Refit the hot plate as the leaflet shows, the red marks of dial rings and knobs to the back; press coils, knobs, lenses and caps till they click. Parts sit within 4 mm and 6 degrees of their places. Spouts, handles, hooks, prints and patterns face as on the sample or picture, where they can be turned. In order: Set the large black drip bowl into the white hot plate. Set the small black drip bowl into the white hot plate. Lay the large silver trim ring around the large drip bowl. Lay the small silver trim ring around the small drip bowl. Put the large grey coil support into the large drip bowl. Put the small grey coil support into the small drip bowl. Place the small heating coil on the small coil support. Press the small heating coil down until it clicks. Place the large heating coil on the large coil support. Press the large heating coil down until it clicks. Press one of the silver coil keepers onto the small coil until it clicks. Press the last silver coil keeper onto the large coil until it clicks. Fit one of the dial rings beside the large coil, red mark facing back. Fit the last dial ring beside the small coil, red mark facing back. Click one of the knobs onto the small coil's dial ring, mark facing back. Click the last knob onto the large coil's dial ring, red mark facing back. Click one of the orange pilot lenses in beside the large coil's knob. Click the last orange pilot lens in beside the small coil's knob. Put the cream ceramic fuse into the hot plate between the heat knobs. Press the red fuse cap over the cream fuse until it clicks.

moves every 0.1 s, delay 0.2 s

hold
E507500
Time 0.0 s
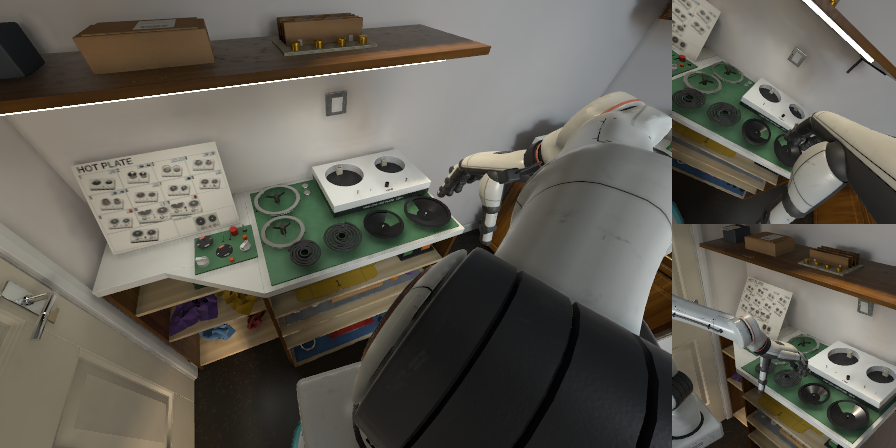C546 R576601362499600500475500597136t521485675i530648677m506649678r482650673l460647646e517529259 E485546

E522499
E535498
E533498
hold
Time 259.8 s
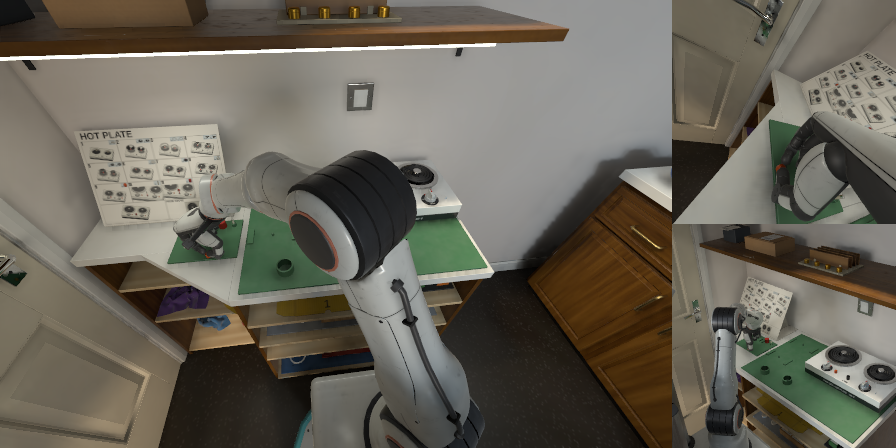C546 R405650371500600500408500540000t524551655i526580657m510562596r486557585l470557577e504539298 E493546

R508472501m500501496l500501497
R516467504
R530471507499501500500m500501498r500502499l500501499
R543478509499502500500
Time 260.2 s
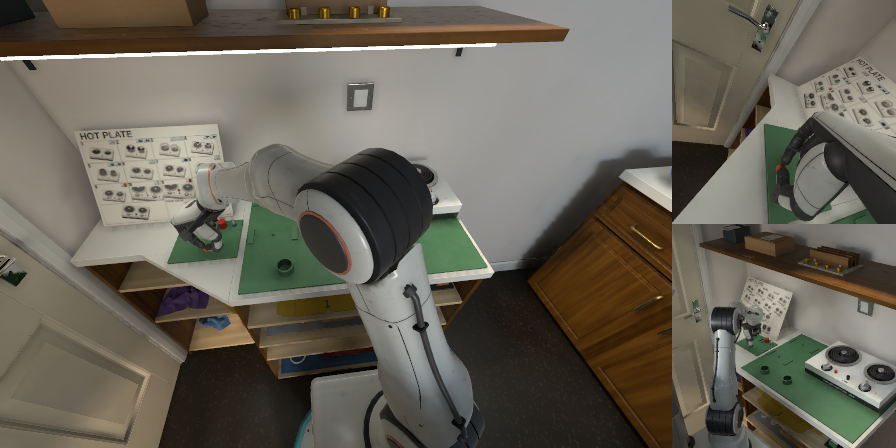C546 R408641371500600500408500540000t524551655i526580657m510563591r486558581l469559573e507538296 E493546

R551485512499503500500
R554490512500503500500r499502499
R555493513500503499500
R554494512499503499500
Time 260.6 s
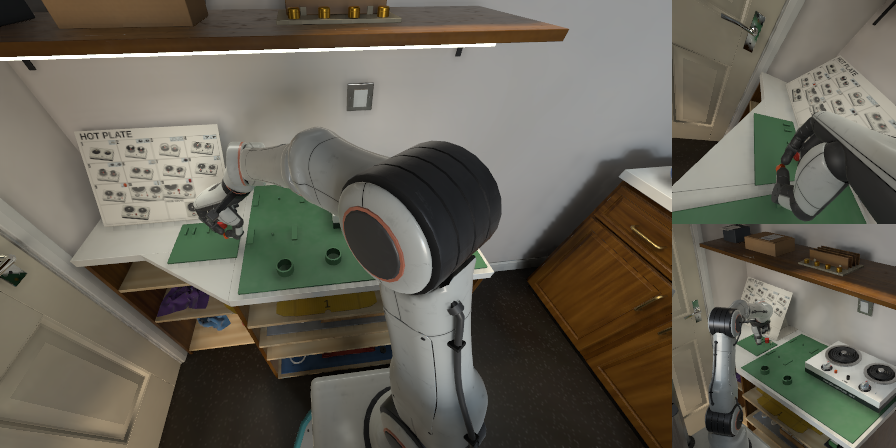C546 R426633376499600499410499543000t524551655i526580657m510564589r486560580l469559573e516533290 E493546

R554494513499503499500
R555493513
R554493512500502498500
R554493513500503498500
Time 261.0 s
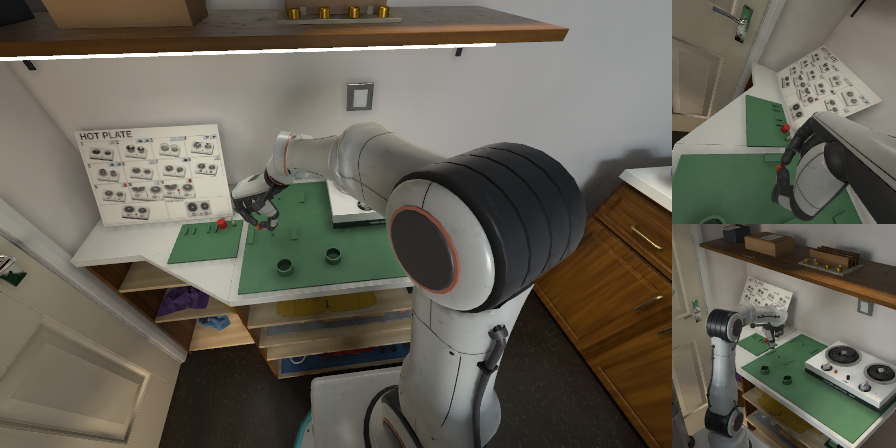C546 R449630381498600500412499547000t524551655i526580657m510564589r485561580l469559572e525530285 E493546

R555493513499503499500
R554493513499503499500
R554494512500503499500
R555493513500503498500
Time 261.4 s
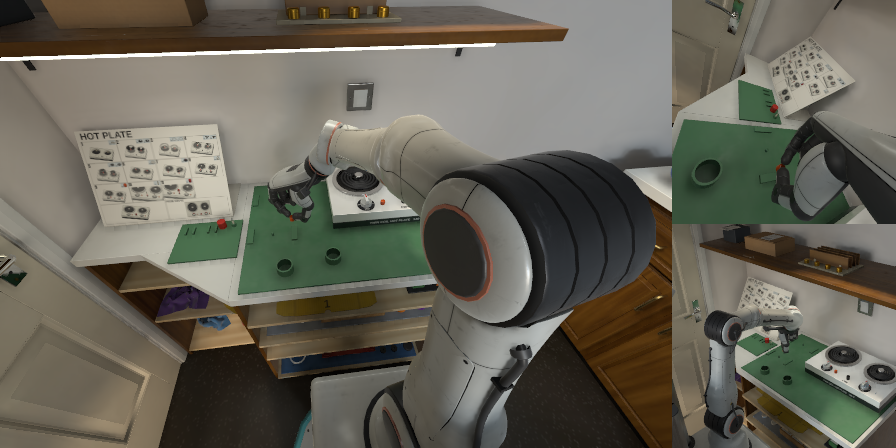C546 R472627387498600499414499550000t524551655i526580657m510564589r485561580l469559572e530529281 E493546

R555493513500503498500
R554493513499503499500
R554494513499503499500
R554494513499503498500
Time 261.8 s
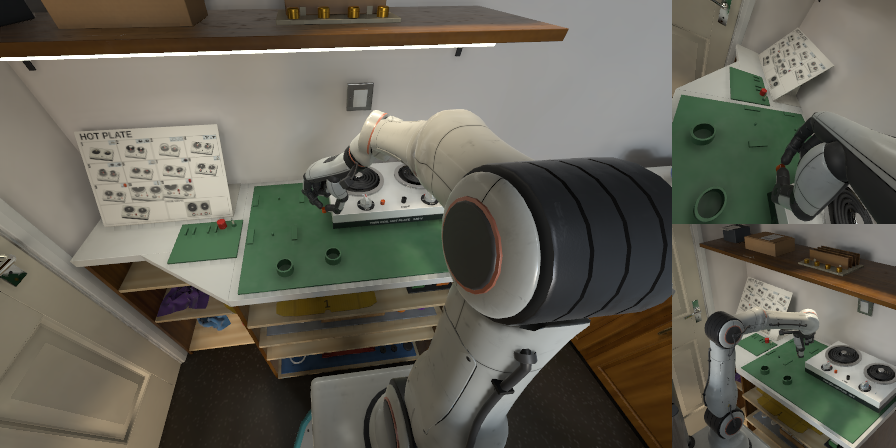C546 R495624392498600500416499554000t524551655i526580657m510564589r485561580l469559572e534529280 E493546

R554493513500503499500
R553493513500503499500
R555494513
R554494513499503499500
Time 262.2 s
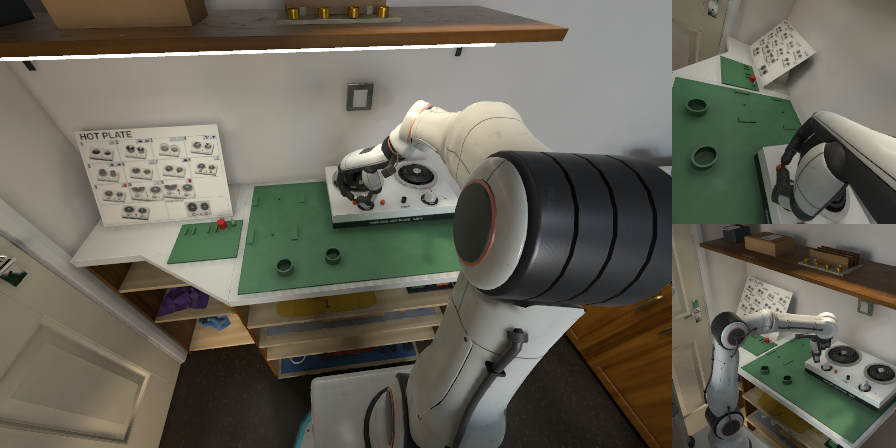C546 R517621398498600500419498558000t524551655i526580657m510564589r485561580l469559572e537529284 E493546

R553494513499503499500
R554493512500503499500
R553493512500503499500
R553493512500503499500
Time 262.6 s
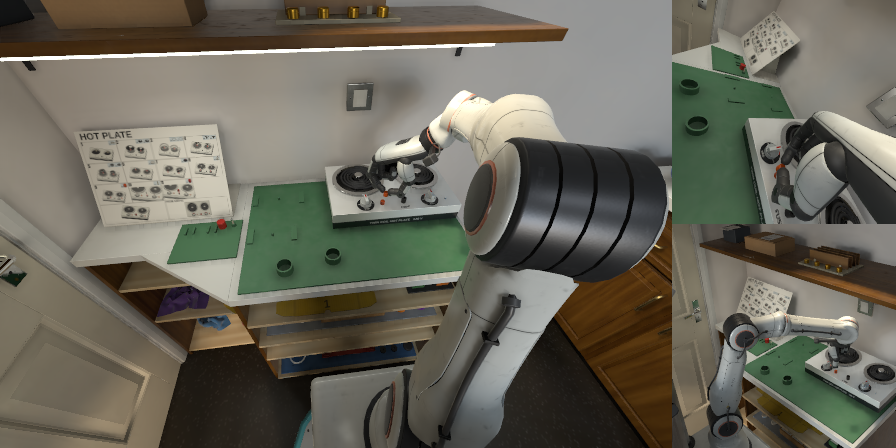C546 R538618403498600499421499561000t524551655i526580657m510564589r485561580l469559572e542531290 E493546

R553493513500503499500
R553493513500503499500
R553494513500503499500
R552496512500503499500
